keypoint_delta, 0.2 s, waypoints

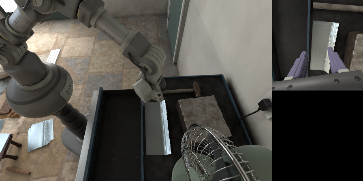R 17 536 323, -1 100 1, 97 0 26, 50. Camera 1647, -7 82 57, 100 8 0

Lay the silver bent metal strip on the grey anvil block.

R537525471499501512504501485
